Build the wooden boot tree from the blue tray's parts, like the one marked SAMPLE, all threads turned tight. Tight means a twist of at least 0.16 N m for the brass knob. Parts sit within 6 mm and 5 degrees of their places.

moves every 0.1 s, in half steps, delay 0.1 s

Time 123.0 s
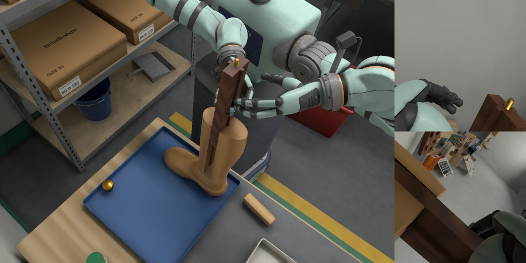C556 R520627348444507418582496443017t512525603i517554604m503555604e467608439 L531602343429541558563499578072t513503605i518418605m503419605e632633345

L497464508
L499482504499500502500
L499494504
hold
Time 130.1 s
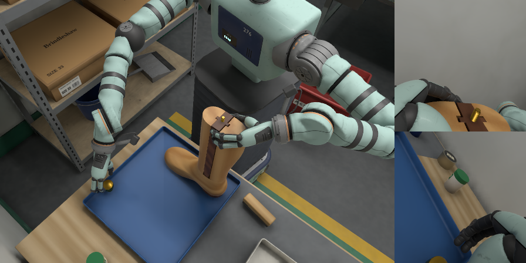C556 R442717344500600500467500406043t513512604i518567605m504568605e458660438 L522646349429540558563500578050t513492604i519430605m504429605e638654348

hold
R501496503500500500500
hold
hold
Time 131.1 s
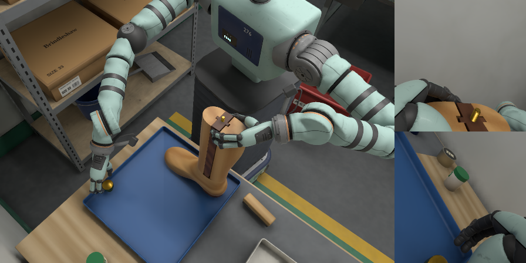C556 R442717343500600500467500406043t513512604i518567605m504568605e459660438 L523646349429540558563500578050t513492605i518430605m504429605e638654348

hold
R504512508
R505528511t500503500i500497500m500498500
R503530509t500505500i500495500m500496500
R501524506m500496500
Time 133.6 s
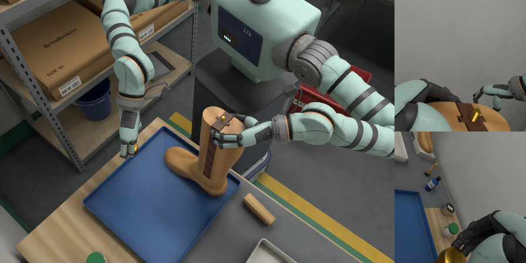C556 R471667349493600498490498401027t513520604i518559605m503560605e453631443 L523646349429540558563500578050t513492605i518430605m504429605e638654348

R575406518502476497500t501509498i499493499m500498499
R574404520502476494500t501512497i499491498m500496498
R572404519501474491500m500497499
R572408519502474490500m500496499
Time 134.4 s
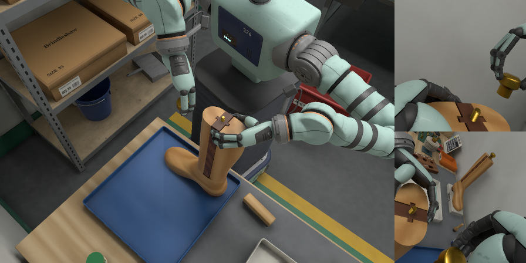C556 R505628355505600502529500404026t513520604i518559605m503559605e466612438 L522646349429540558563500578050t513492605i518430605m504429605e638654348

R579458499501480496500t501511498
R570494487498488503500
R556520478496494509500
R536522483496492509500t501511498i499493499m501497500
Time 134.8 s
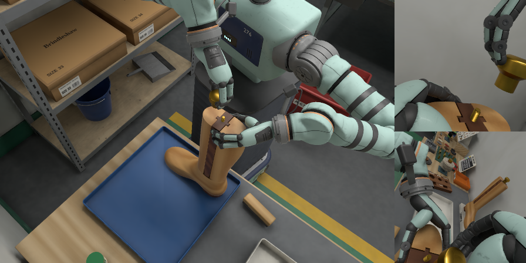C556 R520626352503600502539500408027t513520604i518558605m503559605e477610432 L523646349429540558563500578050t513492605i518430605m504429605e638654348

R516512494497492505500t501509498m501498500
R504502501497494501500t500508498i499494498
Rt500506499i500495499m500498499
Rt500505499i500496499m500499499
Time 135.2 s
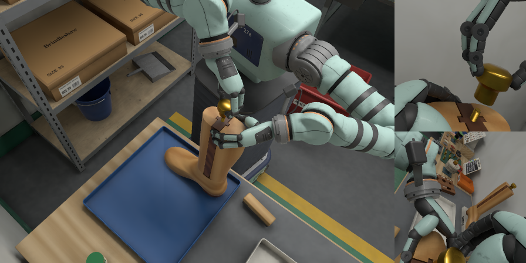C556 R522627351501600500543500410027t513519604i518558605m504559605e478612430 L522646349429541558563500578050t513492605i518430605m504429605e638654348

R501498503
Rt501506499
Rt501508499i499494499m500498500
Rt501509498m500497499
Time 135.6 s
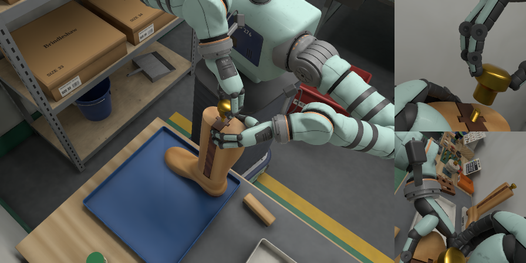C556 R522628350501600500543500410028t513519605i518559605m503560605e478612430 L523646349429540558563500578050t513492605i518430605m504429605e638654348

R497498505
Rt501508498
R499496504t500507499i500495499m500498500
hold
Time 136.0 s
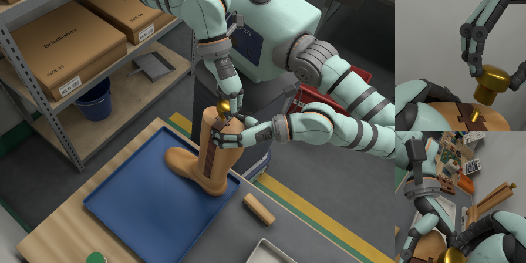C556 R522628350501600500543500410027t513519604i517559606m503560605e478612430 L522646349429541558563500578050t513492605i518430605m504429605e638654348

hold
R502500504t500507499
R502506504t500505499i500496499
R502510504t500504499i500497499m501499499
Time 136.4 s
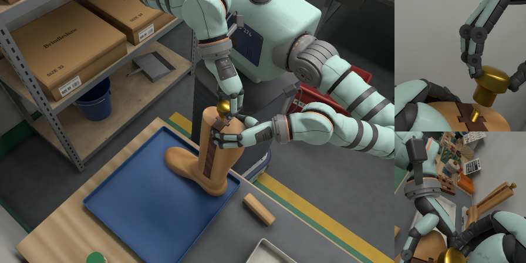C556 R522629350501600500543500410028t513519605i518559606m503560605e477612430 L523646349429540558563500578050t513492605i518430605m504429605e638654348

R504512505t500503499
R504512505
R501512506t501507499i500496499
R499508504t501512498i500493499m500497500
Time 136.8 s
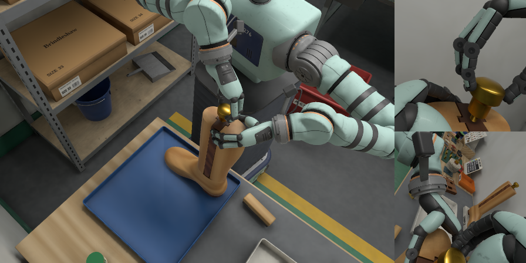C556 R522632351501600500543500410028t513518604i518558605m504560605e476614430 L523646349429541558563500578050t513492605i518430605m504429605e638654348

R499504504t502516496i499490497m500496499
R501500503m500495499
Rt501512497i499492498m500496499
Rt501510498i500493499
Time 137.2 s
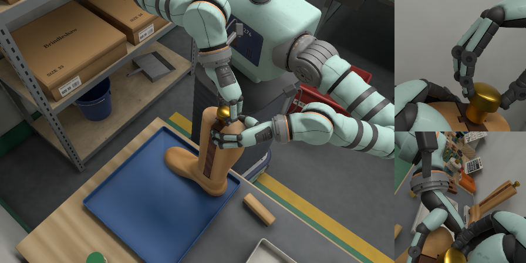C556 R522633350501600500543500410027t513519604i518558605m504559605e476615430 L523646349429540558563500578050t513492605i518430605m504429605e638654348

Ri500494499m500498499
Rt501509498 Lt502461489m499514498
R498496503499506502500i499495499
R497496505499520502500t501508499m500498500
R498496503500556500500
R498496503500590500500e535432517
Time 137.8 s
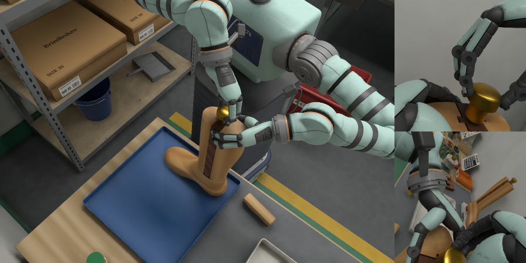C556 R522633351500600500531500405027t513519605i518558606m504560605e476611432 L522646349429540558563500578050t513492605i518430605m503429606e638654348

R501496503500604500500t500507499i500495499
R501496503500592500500t500505499i500496499m500499500 L503498502
R501496503500552500500t499504499i500497499
Rt499503499
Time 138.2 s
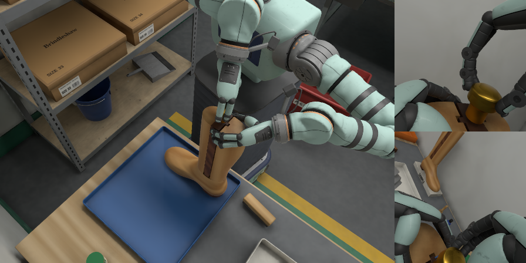C556 R522633350500600500464500407028t514519605i518559606m504560605e488598434 L523646349429540558563500577050t513492605i518430605m503429606e638653348

Ri499498499
Rt500505499i499496499
Rt500509498i499494499m500498499
Rt500512498i500492499m500497499
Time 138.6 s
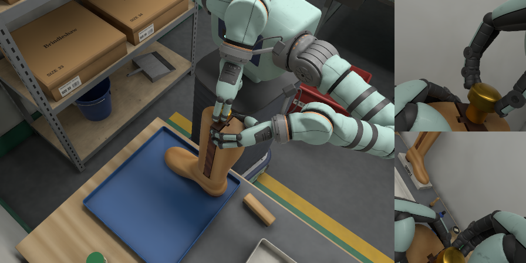C556 R522633350500600500462500408028t513519605i518559605m504560605e488598434 L522646349429541558563500577050t513492605i518430605m503429606e638653348

Rt500508498i500494499m500498499
Rt500501500i500499500m500499500
Rt500498500i500501499m500501500
Rt500498500i500502499m500502500
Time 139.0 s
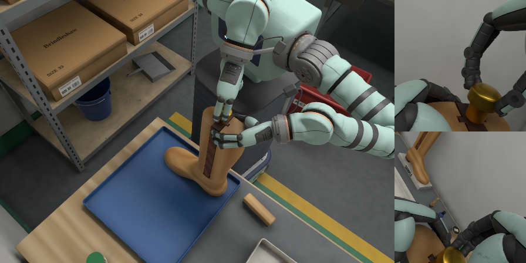C556 R522633350500600500462500408028t514519605i518559606m504560605e488598434 L523646349429540558563500577050t513492605i518430605m503429606e638653348

Rt500497500i499502500m500503500
Ri499502500m500503500
hold
Rt499499500i500501500
R499498504t499500500
R497498505
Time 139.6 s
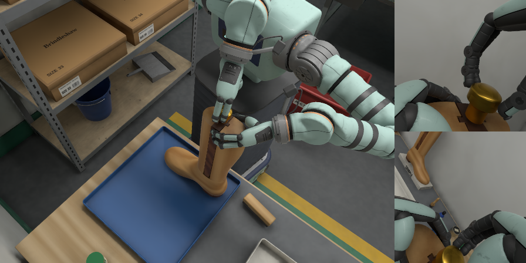C556 R522633350500600500462500407035t513516605i517562605m504563605e488598434 L523646349429540558563500578050t513492605i518430605m503429606e638654348

R495496507
R498496506499492502500
R501498506499478502500
R502498504500450500500
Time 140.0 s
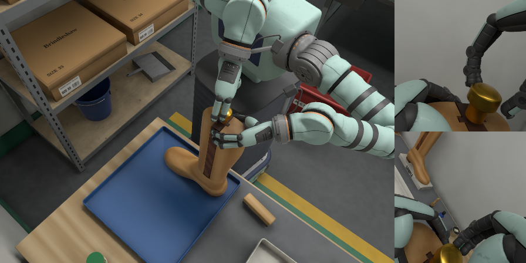C556 R521633351500600500467500406035t513516605i517563605m504563605e485599434 L523646349429540558563500578050t513492605i518430605m503429606e638654348

R501498503501428498500
R498498503501420498500
R498498503498418499500
R499498504498416499500
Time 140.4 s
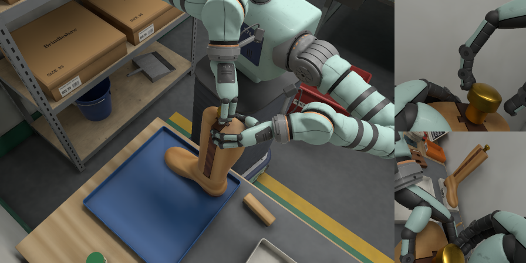C556 R521633351500600500520500402035t513516605i517563605m504563605e475611432 L522646349429541558563500578050t513492605i518430605m503429606e638654348

R502498504500416500500i501499500
R501498503500418500500
R501498503499430502500t500504500i501500500m500496500
R499498504499468502500t500505499i500497500m500499500
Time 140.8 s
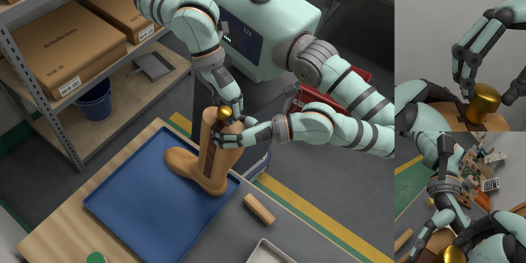C556 R521633351501600500573500432035t513516605i518563605m504563605e480620426 L523646349429540558563500578050t513492605i518430605m503429606e638654348

R499498504500512500500t501514497i499491498m500496499
R499498504500560500500t502523493i499484496m500493498
R499496504499592502500t502525491i499482495m500491497
R499496504500602500500e493432534
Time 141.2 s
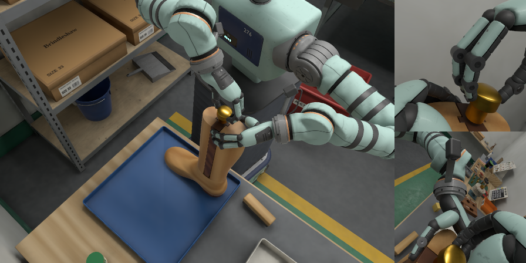C556 R521633351500600500557500418026t513523604i518561605m504561605e475616430 L522646349429540558563500578050t513492605i518430605m503429606e638654348

R501496503500604500500i499482495m500491497
R501496503500604500500t503522493i499483496m500491498
R499496502497590501500t502514496i499489498m500495499
Rt500504499i499498500m500499500 Lt502462489m501515497
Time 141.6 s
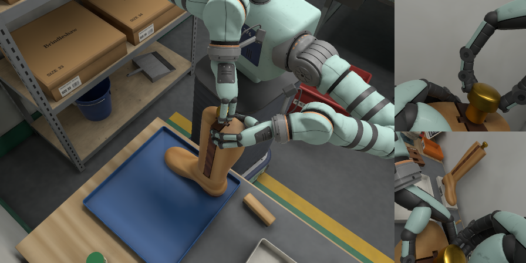C556 R522633351500600500483500401025t513522604i519560605m503560605e484600435 L522646349429540558563500577050t513491605i518429605m503429606e638654348

R498496503500492500500t499500500i499501500m500502500
R495496504500442500500t499500500i500502500m500503500 L498498503
R497498505500408500500t499499500i500502500m500503500
R498498506500396500500m500501500
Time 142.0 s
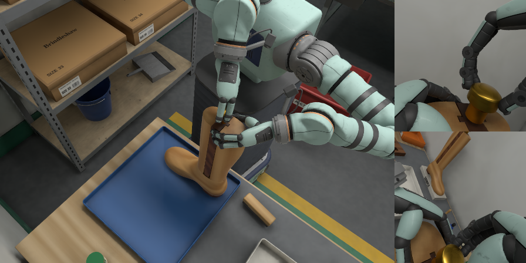C556 R521633351499600500500500400030t513520604i519563605m503562605e477606433 L523646349429540558563500578050t513491605i518430605m504429606e638653348

R501498503501394498500i500500499
R502498501501394498500
R502498504498410499500i499496500m500497500
R502498504498456499500m500496500
